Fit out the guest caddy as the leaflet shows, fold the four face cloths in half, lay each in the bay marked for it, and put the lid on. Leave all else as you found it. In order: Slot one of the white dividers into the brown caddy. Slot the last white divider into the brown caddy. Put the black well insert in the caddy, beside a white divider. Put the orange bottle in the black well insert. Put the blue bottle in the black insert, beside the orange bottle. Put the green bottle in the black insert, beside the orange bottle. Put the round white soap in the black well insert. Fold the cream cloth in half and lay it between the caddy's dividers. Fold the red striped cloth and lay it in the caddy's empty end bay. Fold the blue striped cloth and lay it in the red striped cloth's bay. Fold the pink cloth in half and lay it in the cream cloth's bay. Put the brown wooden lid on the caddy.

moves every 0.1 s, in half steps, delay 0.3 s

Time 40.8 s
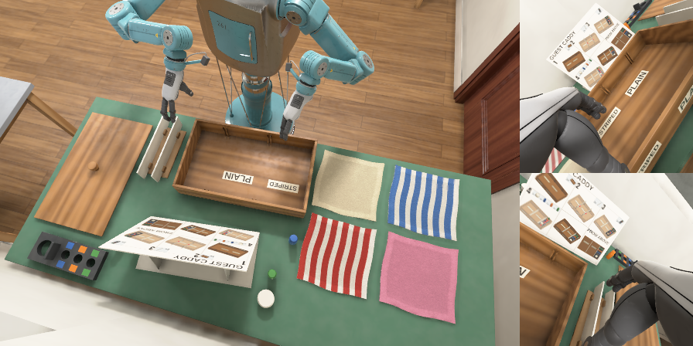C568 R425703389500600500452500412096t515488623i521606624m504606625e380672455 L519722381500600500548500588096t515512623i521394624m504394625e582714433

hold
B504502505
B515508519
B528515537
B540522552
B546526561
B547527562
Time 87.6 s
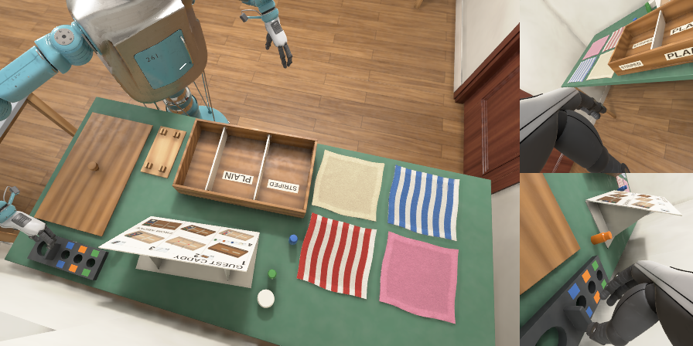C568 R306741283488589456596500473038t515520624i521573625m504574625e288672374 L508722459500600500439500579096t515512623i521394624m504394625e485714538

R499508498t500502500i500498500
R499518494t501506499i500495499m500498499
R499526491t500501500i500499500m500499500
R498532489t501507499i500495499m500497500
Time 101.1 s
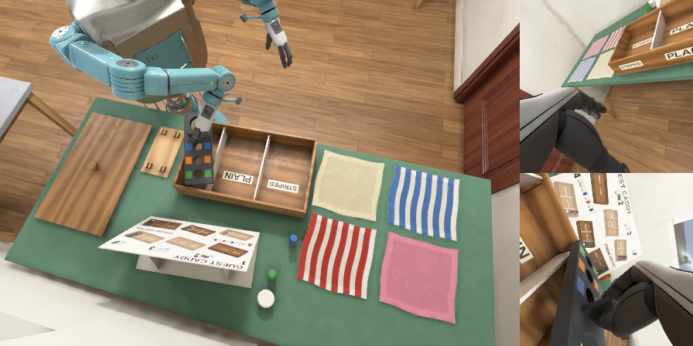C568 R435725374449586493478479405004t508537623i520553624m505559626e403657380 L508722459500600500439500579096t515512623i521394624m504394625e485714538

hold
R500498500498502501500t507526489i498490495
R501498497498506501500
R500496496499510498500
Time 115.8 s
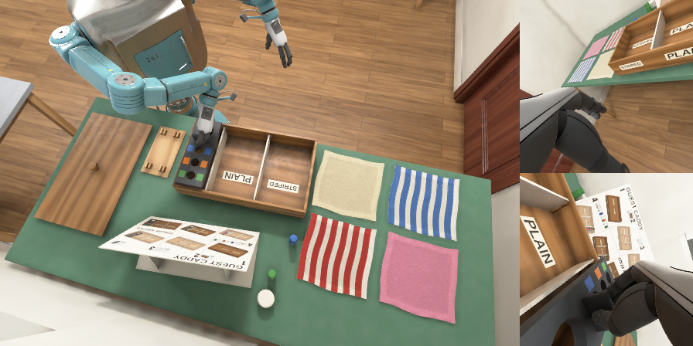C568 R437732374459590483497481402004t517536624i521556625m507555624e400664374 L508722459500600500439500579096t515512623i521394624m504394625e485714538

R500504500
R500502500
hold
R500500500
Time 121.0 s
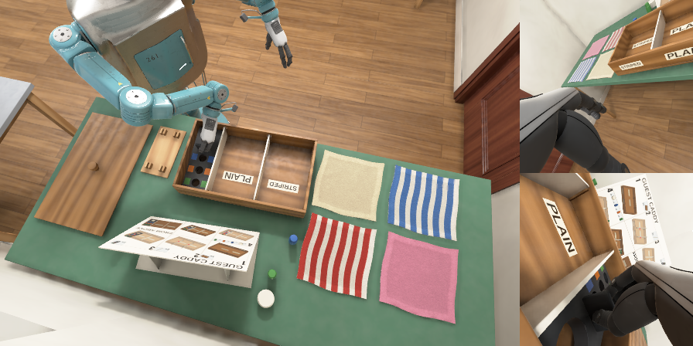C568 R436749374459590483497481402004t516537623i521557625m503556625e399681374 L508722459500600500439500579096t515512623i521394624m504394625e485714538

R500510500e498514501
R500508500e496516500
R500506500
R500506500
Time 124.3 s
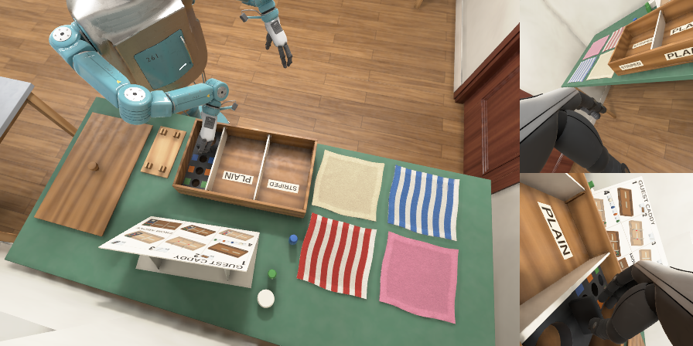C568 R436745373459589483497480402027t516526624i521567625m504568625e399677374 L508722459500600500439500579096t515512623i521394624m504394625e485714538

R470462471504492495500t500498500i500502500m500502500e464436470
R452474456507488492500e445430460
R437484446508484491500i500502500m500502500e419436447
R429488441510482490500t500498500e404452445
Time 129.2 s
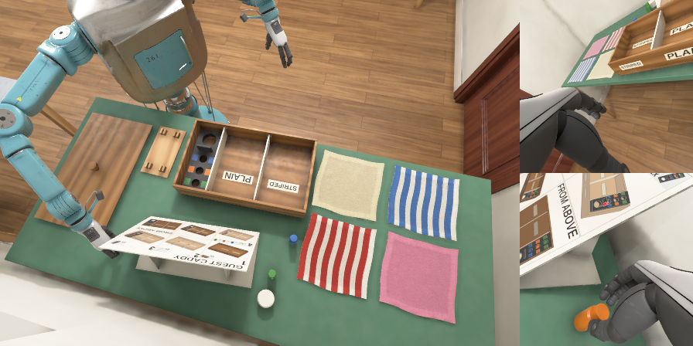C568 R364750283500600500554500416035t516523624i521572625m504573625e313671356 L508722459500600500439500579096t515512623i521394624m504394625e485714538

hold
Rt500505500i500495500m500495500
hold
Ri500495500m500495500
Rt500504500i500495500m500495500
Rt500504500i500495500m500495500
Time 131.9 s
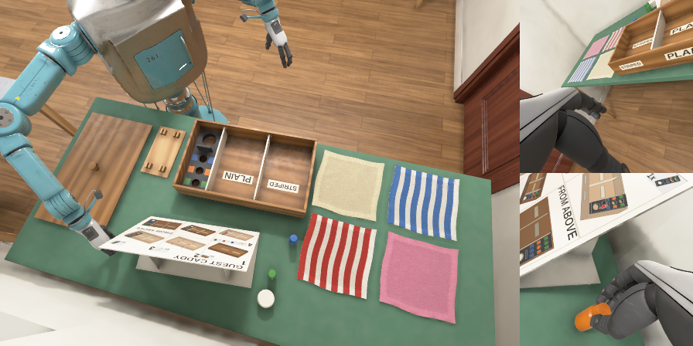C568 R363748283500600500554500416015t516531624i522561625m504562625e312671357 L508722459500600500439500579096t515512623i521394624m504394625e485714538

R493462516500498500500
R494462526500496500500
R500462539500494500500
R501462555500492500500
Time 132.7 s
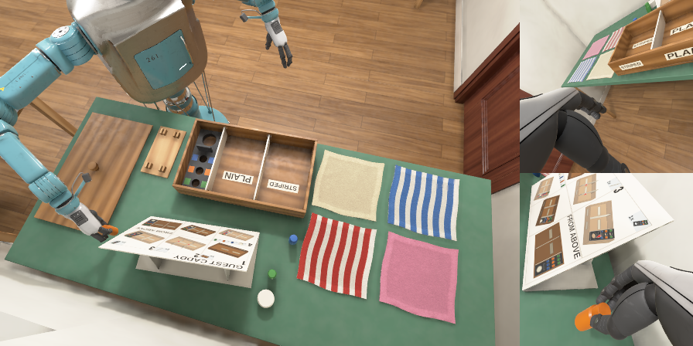C568 R361733294500600500558500419015t516531624i522561625m504562625e300667363 L508722459500600500439500579096t515512623i521394624m504394625e485714538

R515466570502490499500t503528489i498481492m501489495
R523472568503488501500
R532476563500488500500
R542480557500488500500
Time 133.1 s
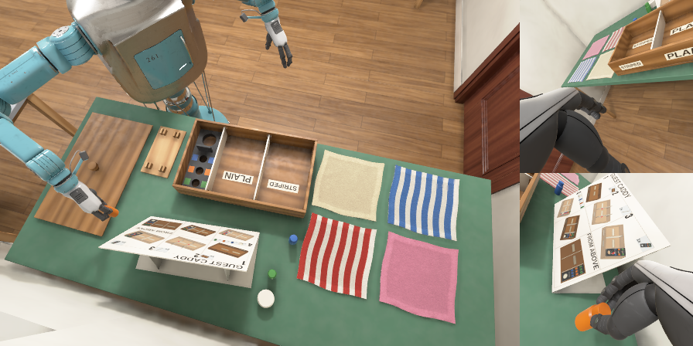C568 R363726309500600499564499423015t515531624i522560625m504562625e291669371 L508722459500600500439500579096t515512623i521394624m504394625e485714538

R550484550502488499500
R558490545503488501500t502525490i499484493m500491496
R566496543501488502500t502523492i499486495
R574498540500488500500t502520493i499487495m500493497e539476464 Le500498500
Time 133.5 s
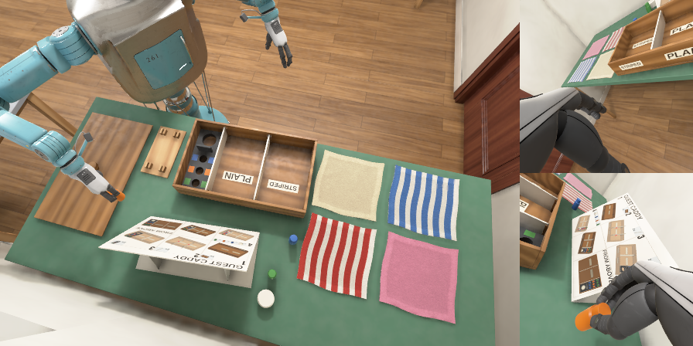C568 R370721322500600499570499428015t515531624i521560625m505561625e288669374 L508722459500600500439500579096t515512623i521394624m504394625e485714538

R578500538502488499500
R578498536500488500500
R578502538500488500500
R578500538499488498500
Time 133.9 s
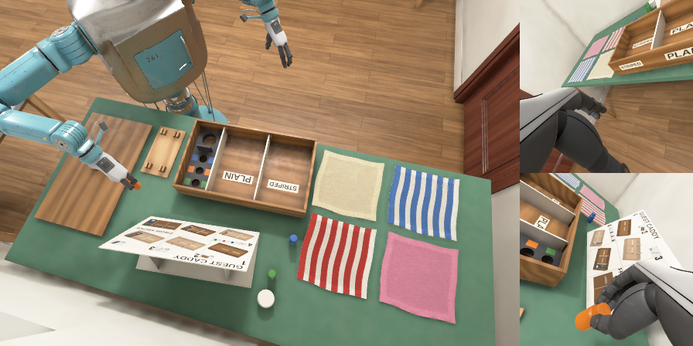C568 R384720330500600499576500435015t516531624i522560625m504562625e294666368 L508722459500600500439500579096t515512623i521394624m504394625e485714538

R579500537501488497500
R579500537502488499500e569478467
R579500537500488500500e575478470
R579500537500488500500e580482475
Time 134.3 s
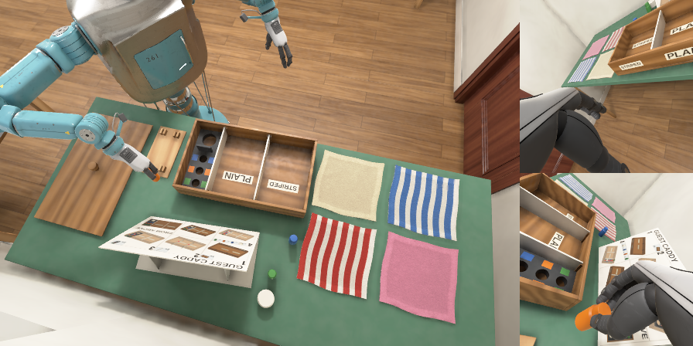C568 R400720338500600499581500441015t516531624i522561625m504562625e306662360 L508722459500600500439500579096t515512623i521394624m504394625e485714538

R577500537500488500500e573488479
R570500533499490498500e567490484
R561506530499490498500
R547512521500492500500
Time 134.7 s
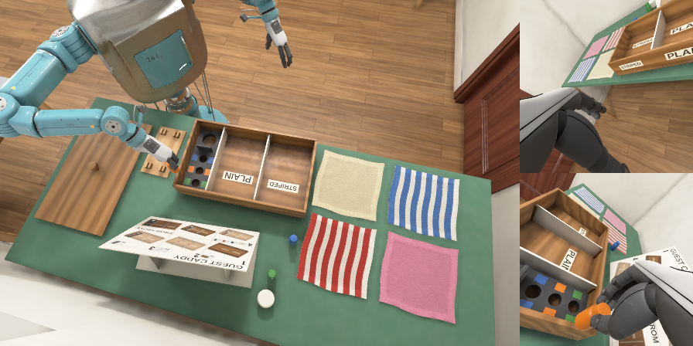C568 R417720346500600500586500448015t516531624i522561625m504562625e322658353 L508721459500600500439500579096t515512623i521394624m504394625e485714538

R532524516
R519536510500498500500
R512544505
R505544501
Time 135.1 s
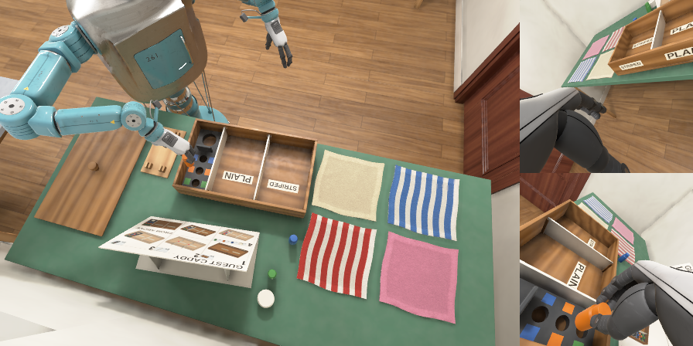C568 R428722352499600500589500454015t516531624i522561625m504562625e335657351 L508722459500600500439500579096t515512623i521394624m504394625e485714538

R500542500
R498538501
R500532500
R500526500e506508499
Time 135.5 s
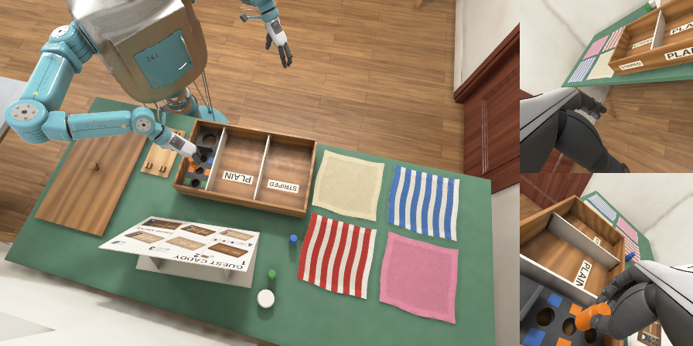C568 R430731353499600500589500454015t516531624i522561625m504562625e340661350 L508722459500600500439500579096t515512623i521394624m504394625e485714538

R500524500
R500520500
R500516500
R500508500
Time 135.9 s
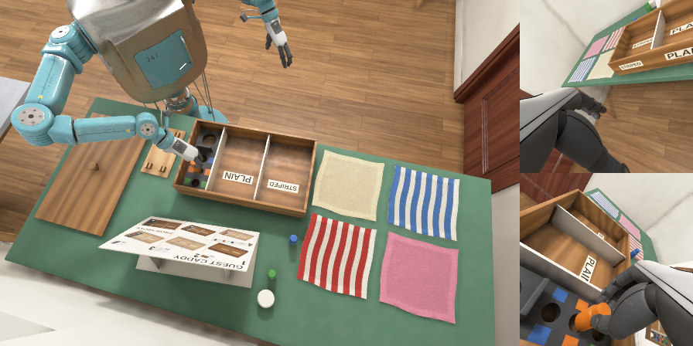C568 R430737353500600499589500454015t516531624i522561625m504562625e341665350 L508722459500600500439500579096t515512623i521394624m504394625e485714538

hold
R500500500
hold
hold
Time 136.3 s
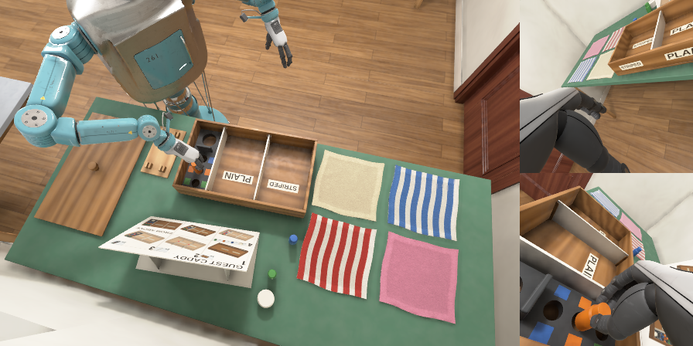C568 R430740353500600499589500454015t516531624i522561625m504562625e341666349 L508722459500600500439500579096t515512623i521394624m504394625e485714538

R500502500499500498500
hold
R501506502501500497500
R501508502501500497500
R500508500499500498500
R499508498
R500510500
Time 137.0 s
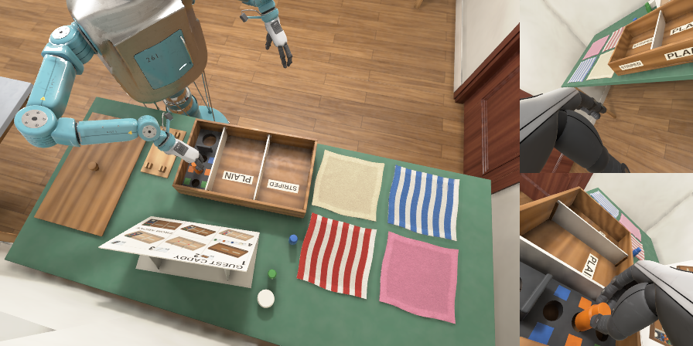C568 R430740353501600499589499455015t516531624i522561625m504562625e341667349 L508722459500600500439500579096t515512623i521394624m504394625e485714538

R500510500
R500508500
R500508500
R500510500
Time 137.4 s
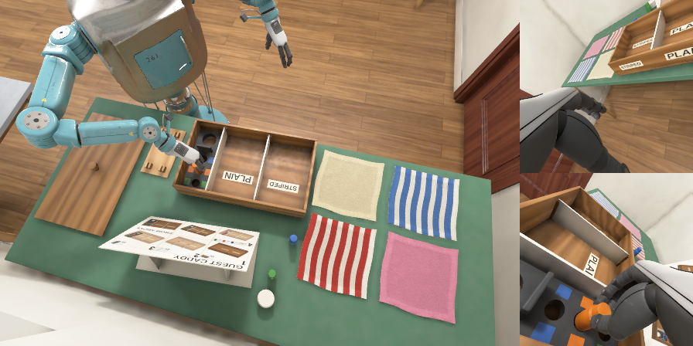C568 R430742353502600499589498454015t516531624i522561625m504562625e341669349 L508722459500600500439500579096t515512623i521394624m504394625e485714538

R500510500
R500510500
R500508500
R500508500
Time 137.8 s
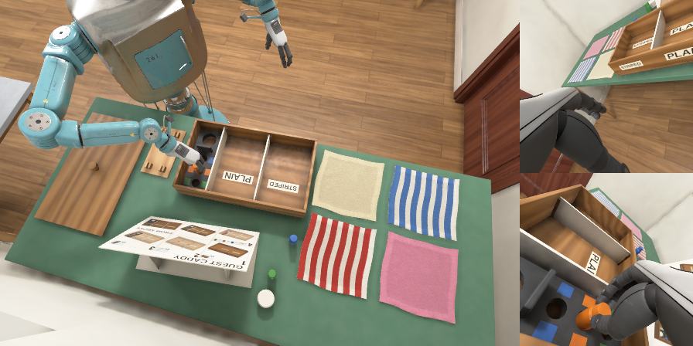C568 R430744353502600499589498455015t516531624i522561625m504562625e341670349 L508722459500600500439500579096t515512623i521394624m504394625e485714538

R500508500
R500510500
R500510500
R500508500
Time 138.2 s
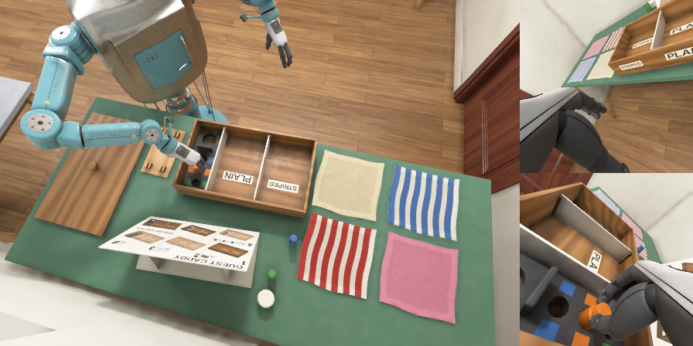C568 R430746353501600499589498455015t516531624i522561625m504562625e341671349 L508722459500600500439500579096t515512623i521394624m504394625e485714538

Rt502521492i498485494m501491496
Rt502524492i498484494m501490496
R500500500t503527490i498482493
hold
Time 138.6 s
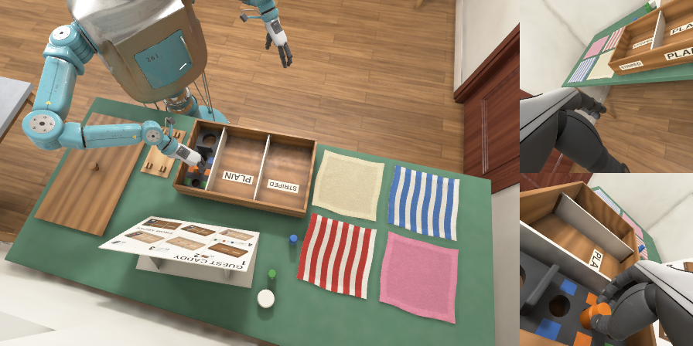C568 R431748353502600499589498455015t516531624i522561625m504562625e342672349 L508722459500600500439500579096t515512623i521394624m504394625e485714538

hold
hold
hold
hold
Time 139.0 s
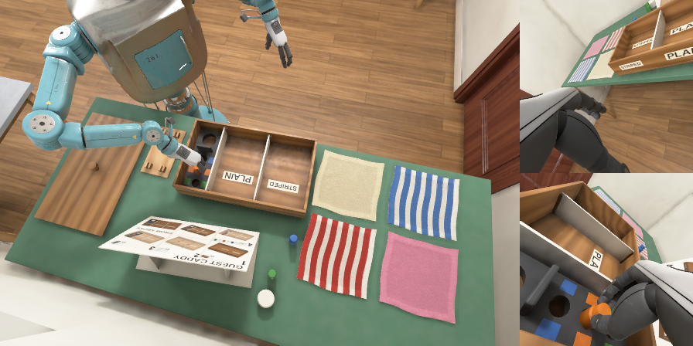C568 R431747353502600499589498455015t516531624i520561625m505562625e342672349 L508722459500600500439500579096t515512623i521394624m504394625e485714538

Rt501514496i500491497m500495498
Rt500499500i500499500m500499500
Ri500501500m500501500
R498502501t500499500i500502500m500502500
Rt500499500i500502500m500503500
Rt500498500i500503500m500503500
Rt500493500i500508500m500507500
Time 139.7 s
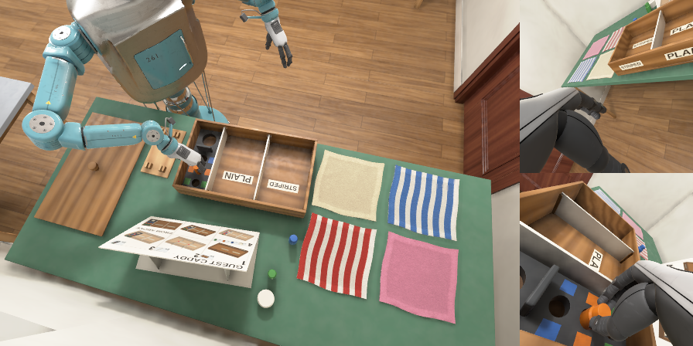C568 R431747353502600499589498455019t515529624i520562626m504563625e342672349 L508722459500600500439500579096t515512623i521394624m504394625e485714538

Rt500495500
Ri501505500m500504500
Ri501501500
hold
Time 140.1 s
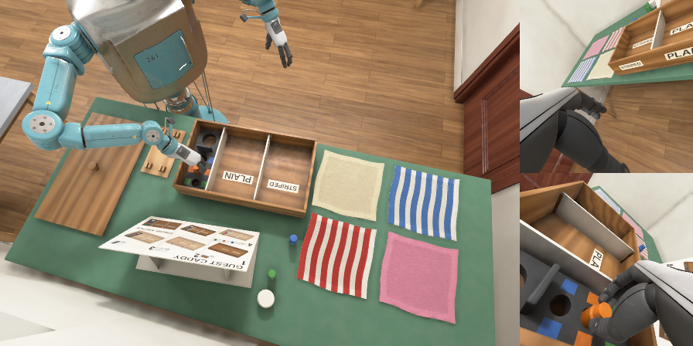C568 R430748353501600499589498454028t515525624i520568626m504568625e341672349 L508722459500600500439500579096t515512623i521394624m504394625e485714538

hold
R500488500
R502474499t500499500i500501500m500501500
R502458499
R500450500t500498500i500502500m500502500
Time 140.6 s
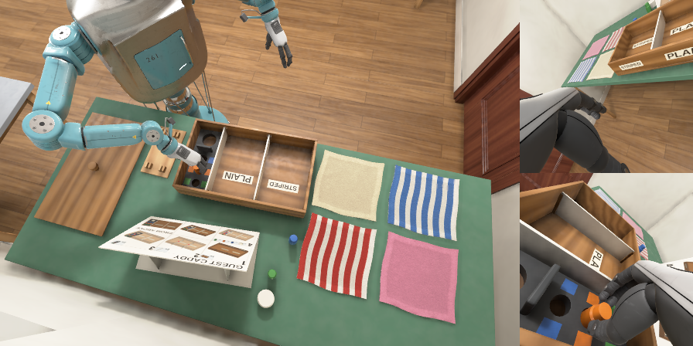C568 R430748353501600499589498455032t515523624i521570626m504570625e341672349 L508722459500600500439500579096t515512623i521394624m504394625e485714538

R497444506500504500500t500498500i500502500m500502500
R495442515500510500500t500498500i500502500m500502500
R489436525501520502500t500496500i500503500m500503500e497464502
R486432536501530502500t500498500i500502500m500502500e508458502
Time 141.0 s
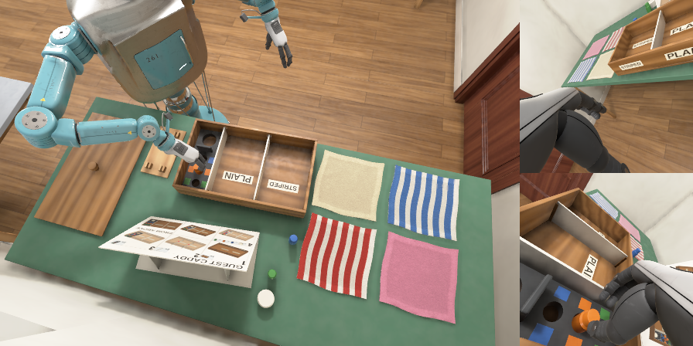C568 R430739353502600499589498454035t515522624i521572626m504572625e340668349 L508722459500600500439500579096t515512623i521394624m504394625e485714538

R483428542501534502500t500495500i500504500m500505500
R483430542501532502500t500498500i500502500m500502500
R484438537503528501500t500496500i500504500m500504500
R486454529502522503500t500497500
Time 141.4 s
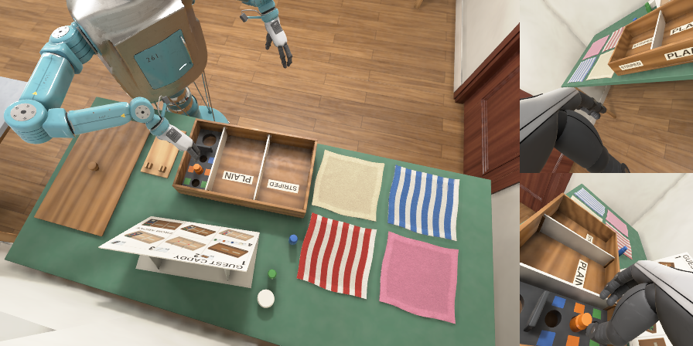C568 R428725359501600499580498440041t515519624i521575626m504575626e339661350 L508722459500600500439500579096t515512623i521394624m504394625e485714538

R493474516501512502500
hold
hold
hold
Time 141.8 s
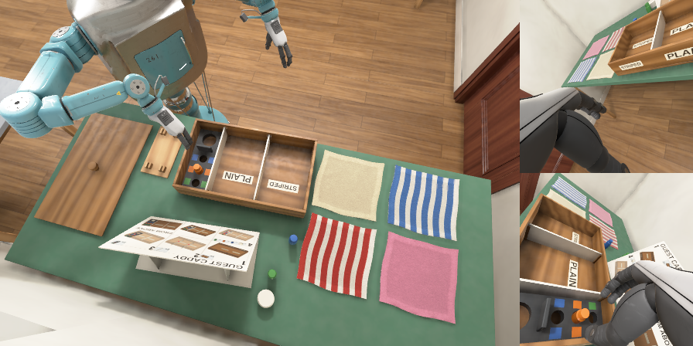C568 R425714366500600500568500427049t515515624i521579626m504579626e342654351 L508722459500600500439500579096t515512623i521394624m504394625e486714538

B500501499
B500504495
B500508489
B500512482
B500516477
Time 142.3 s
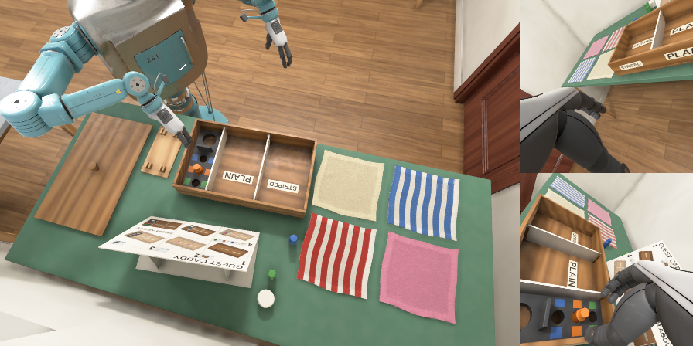C568 R425713366500600500568500426050t515515624i521579626m504579626e342654351 L508722459500600500439500579096t515512623i521394624m504394625e486714538

B499520471
B499524466
B500528460
B501532455
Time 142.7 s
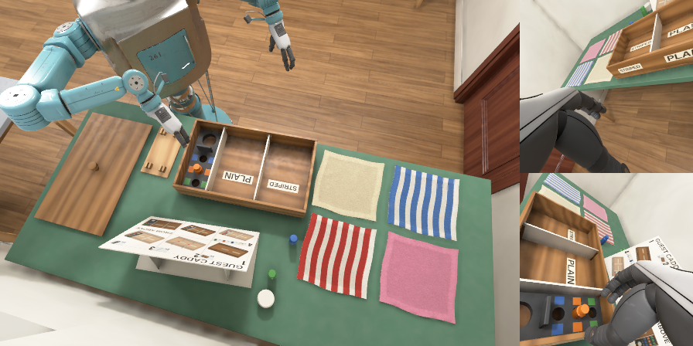C568 R423713367500600500563500423050t515515624i521579626m504579626e340654356 L512722455500600500444500583096t515512623i521394624m504394625e493714535

B501535450
B500538446
B500541441
B501544437
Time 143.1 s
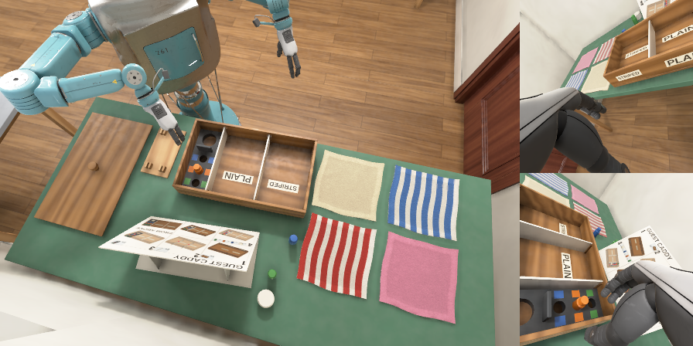C568 R419713370501600500553500415050t515515624i521579626m504579626e336654369 L518722446500600500455500589096t515512623i521394624m504394625e508714529

B502547433
B502550429
B501552426
B501554423
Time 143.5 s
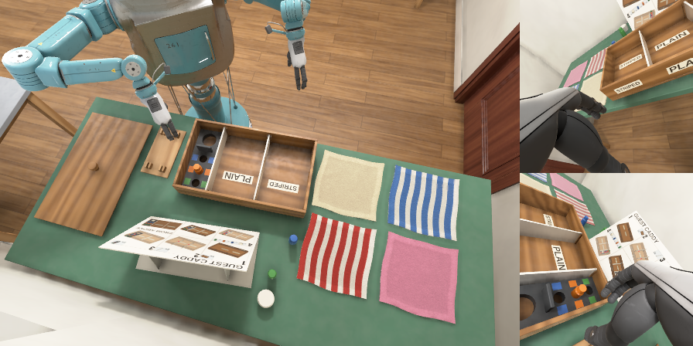C568 R414713376501600500537500407050t515515624i521579626m504579626e332654389 L526721432500600500472500596096t515512623i521394624m504394625e530714516

B502555421
B503557419
B503558417
B502559416
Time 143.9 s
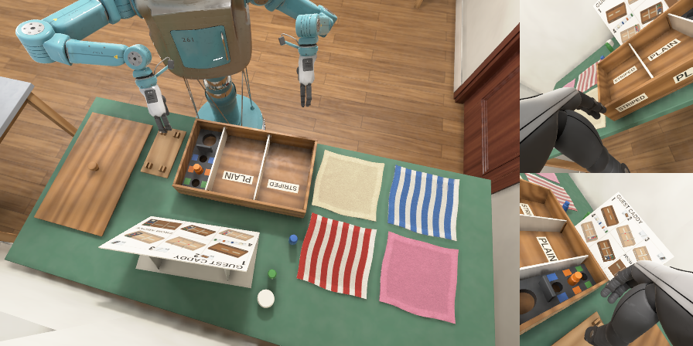C568 R410713383501600500515500401050t515515624i521579626m504579626e333654414 L531721413500600500494500600096t515512623i521394624m504394625e555714494

B502559415
B502559415
B503559415
B503559415
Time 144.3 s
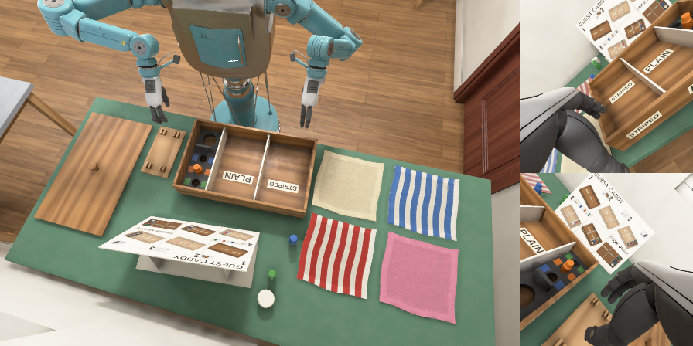C568 R407713393500600500489500401050t515515624i521579626m504579626e340654441 L532722391500600500520500598096t515512623i521394624m504394625e575714463

B502559416
B502558417
B502557419
B502555421
